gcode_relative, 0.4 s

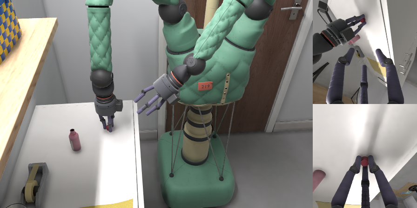R 329 -470 14, 0 0 -100, -76 65 0, 20. L 391 -336 156, 9 -75 -66, -8 65 -75, 60. Camera 1192 -362 845, -76 7 -64, 9 100 0

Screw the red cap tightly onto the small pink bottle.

T1 G91 G1 X3.9 Y-4.8 Z38.6 A-0.5 B0.1 C6.4 S0.0
